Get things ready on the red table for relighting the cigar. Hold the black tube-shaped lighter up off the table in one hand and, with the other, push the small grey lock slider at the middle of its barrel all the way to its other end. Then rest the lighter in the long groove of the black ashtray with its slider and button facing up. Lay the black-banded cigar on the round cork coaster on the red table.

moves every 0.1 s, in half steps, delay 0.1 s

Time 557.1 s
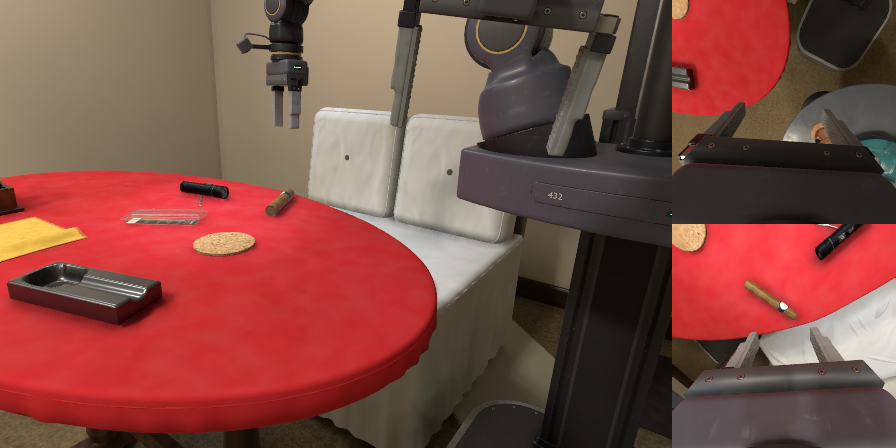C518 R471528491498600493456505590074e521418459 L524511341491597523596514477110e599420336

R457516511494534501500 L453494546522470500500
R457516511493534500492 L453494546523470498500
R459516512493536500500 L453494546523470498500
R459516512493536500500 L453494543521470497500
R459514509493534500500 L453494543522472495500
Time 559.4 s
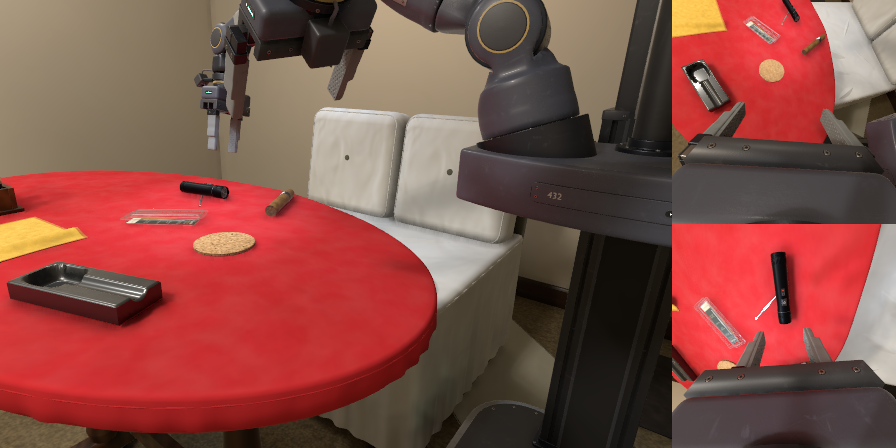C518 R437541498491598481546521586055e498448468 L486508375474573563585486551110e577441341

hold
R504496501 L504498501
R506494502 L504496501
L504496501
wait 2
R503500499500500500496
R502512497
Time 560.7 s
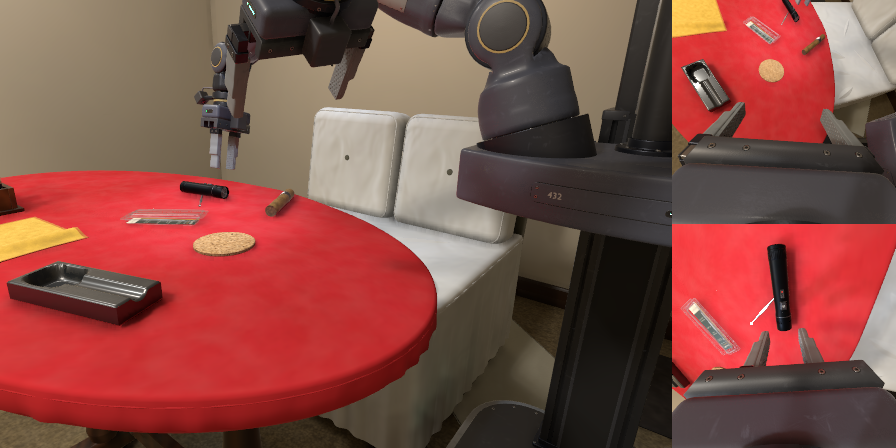C518 R436554496491598480545522587041e496455469 L487507375474573563585486551110e577440341

R499548490
R498542492
R499530494
R501522496
R501510498
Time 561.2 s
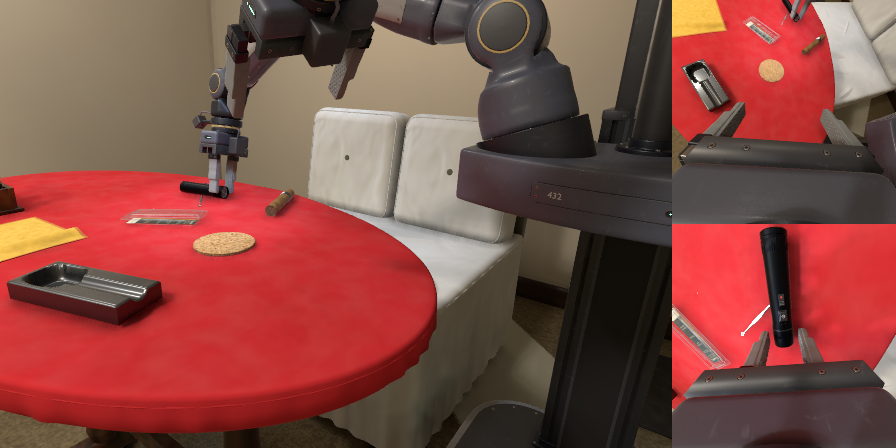C518 R435565494491598480544522587041e493462469 L487507375474573563585486551110e577440341

hold
R503498499
R503498499500500500460
hold
hold
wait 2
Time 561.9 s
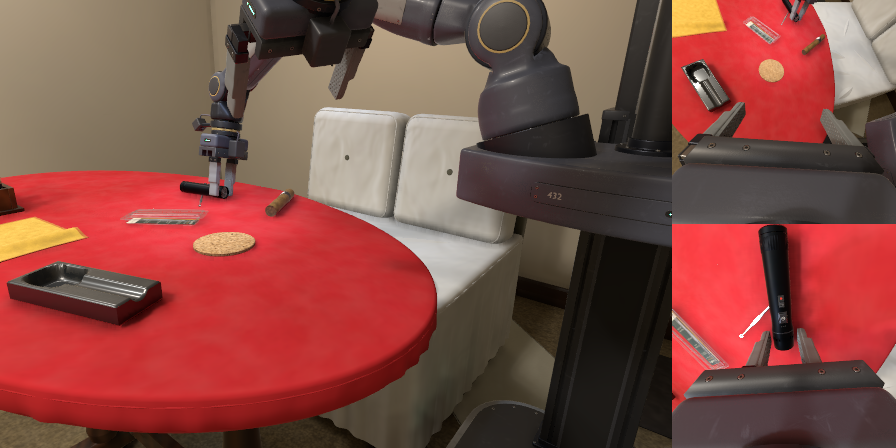C518 R435566494491598480544522587029e493462469 L487507375474573563585486551110e577440341

hold
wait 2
R503478499
R504456498
R509432489500496500500
R520420477498492499500
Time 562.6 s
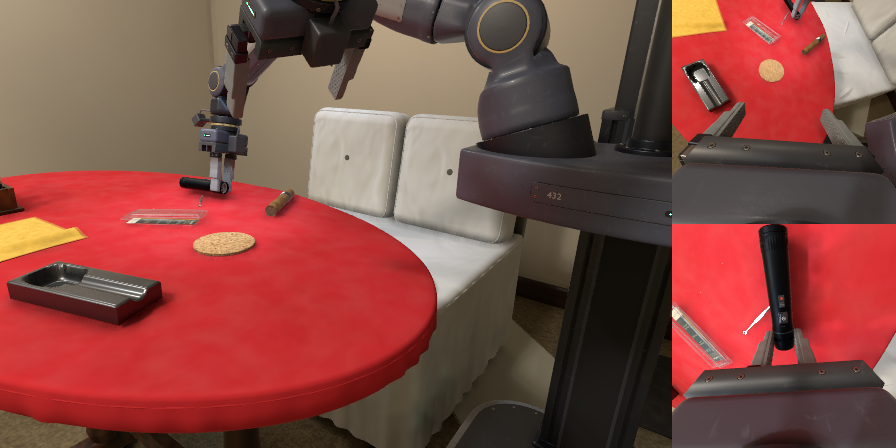C518 R436560493491598480544522587029e494456467 L487507375474573563585486551110e577440341

R534420455498488499500
R548434433496482499500
R555452419496478499500
R559466417496476499500
R561472413494476498500
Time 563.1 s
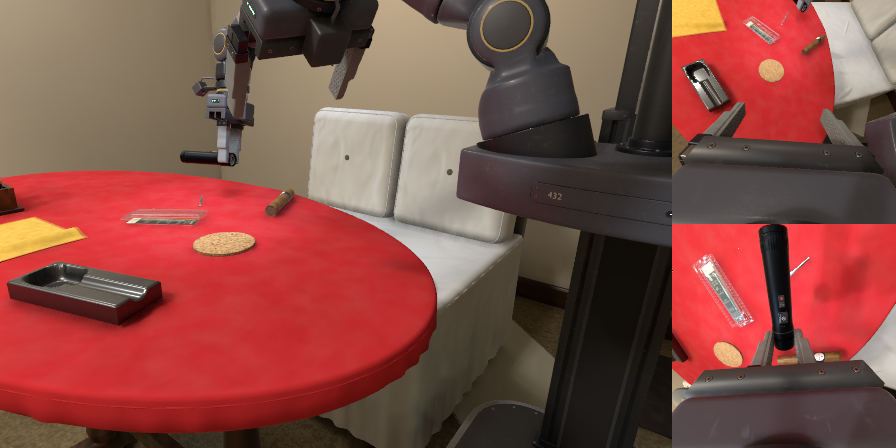C518 R446543477495597476530524592029e503435460 L487507375474573564585486551110e577440341

R562472412494474498500
R562470412494474498500
R561470413494476498500
R562472412493476500500
R561472413493476500500
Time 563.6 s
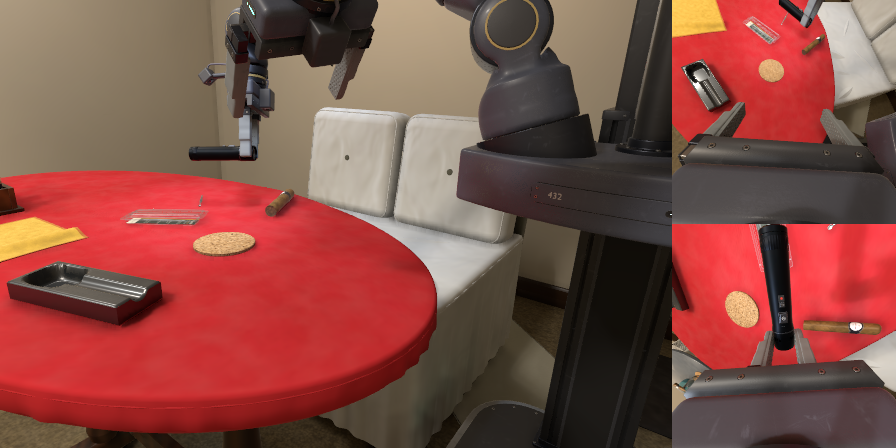C518 R463536453502596471508529595029e513421453 L487507375474573564585486551110e577440341

R560472415493476500500
R561472413493476500500 L502498501
R561470413493476500500 L496498507504496498500
R561470413490476501500 L487498516508492495500
R562472412490476501500 L476496525514488493500
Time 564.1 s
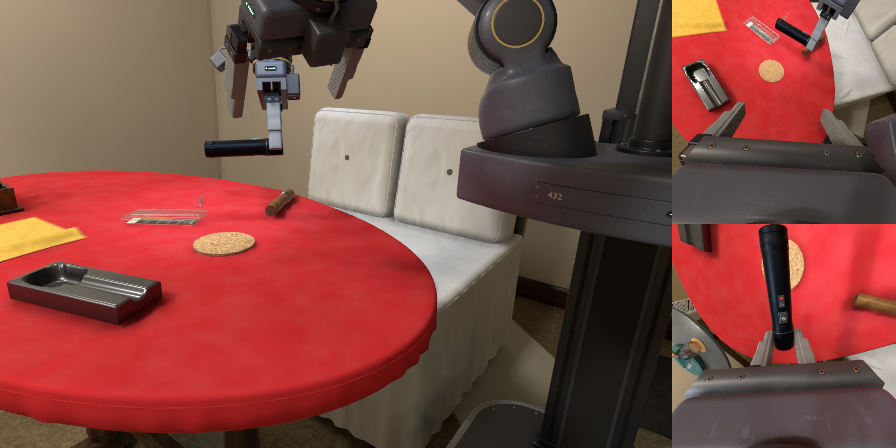C518 R479529430509594466487535593029e524412449 L486507376474572564584484552110e576442342

R559472417492478502500 L467496533520484491500
R556474422492480502500 L460500543522482488500
R551476428492480502500 L457504551523482486500
R537482447493486500500 L464516560521486490500
R525486466496492499500 L472532565516488494500
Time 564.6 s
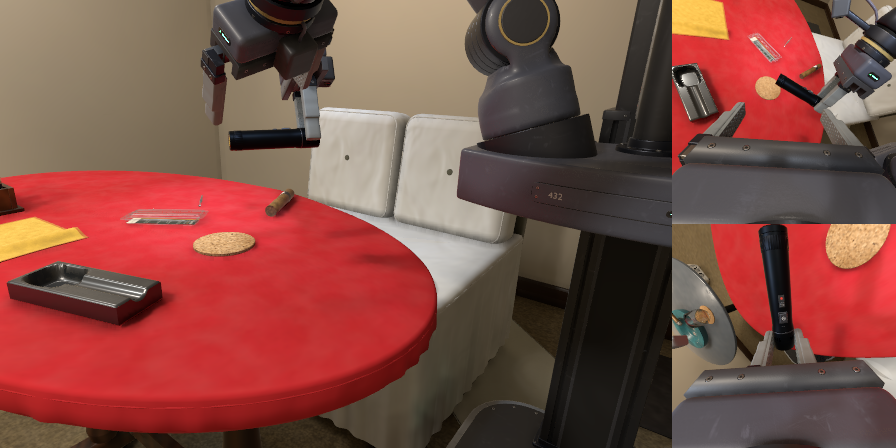C518 R493523409515591462468541586029e532408447 L475508387471562573573465559110e568454347

R513492484497496501500 L483542563508492495500
R507496497 L496542554
L503536533
L508526510
L506514499
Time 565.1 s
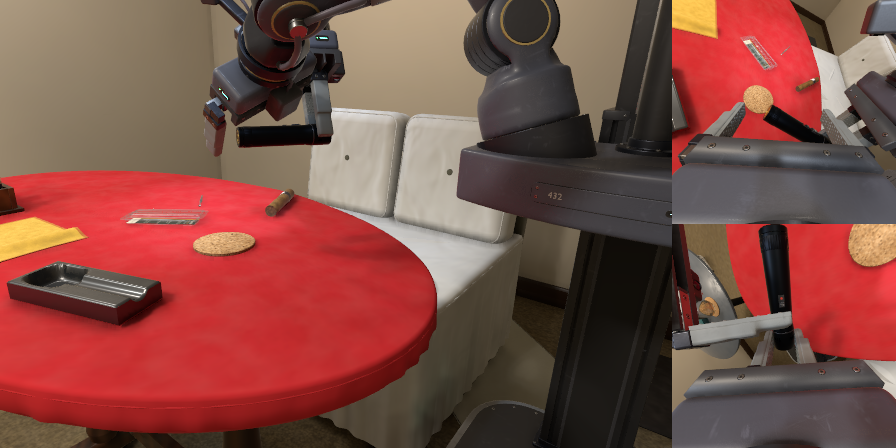C518 R495522406516591461466543584029e533408447 L472519400470559575569460560110e565460352

hold
hold
L504498501
hold
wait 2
L502502497502502501500
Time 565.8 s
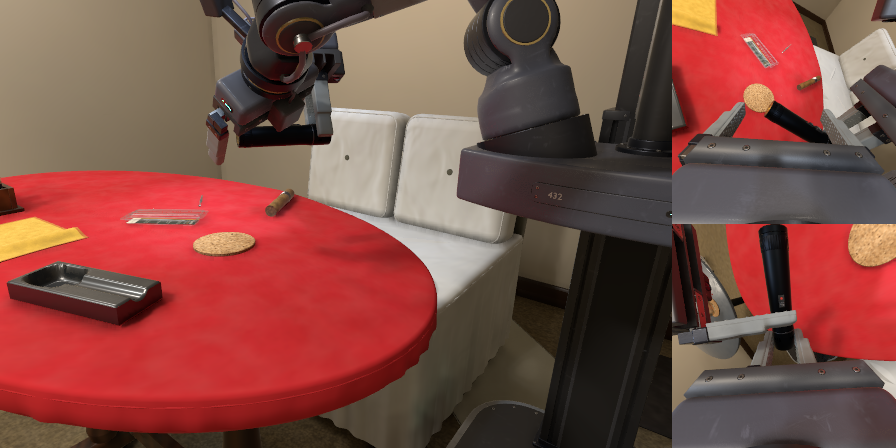C518 R495522406516591461466542584029e532408447 L472520400470559575569460560110e565460351

L500506493
L501508491
L503506492
L503504495
L502502497
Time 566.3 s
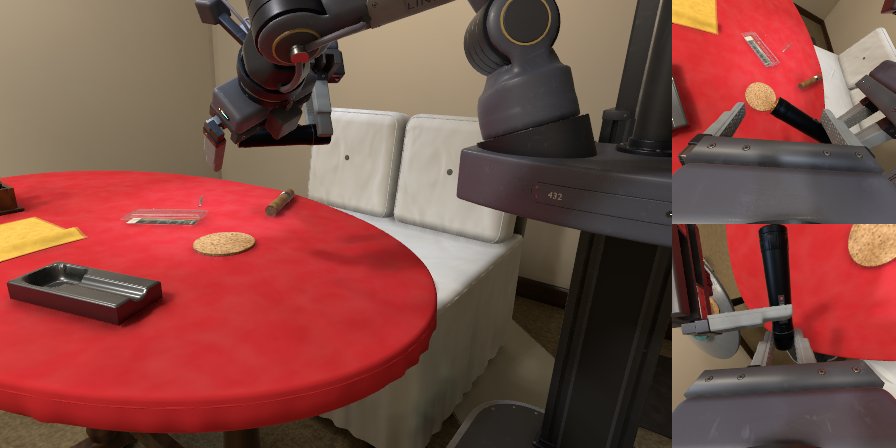C518 R495522406516591461466542584029e532408447 L472522398470558575570459559110e564463351

L499502497
hold
L498500496
L498498496
L497498498
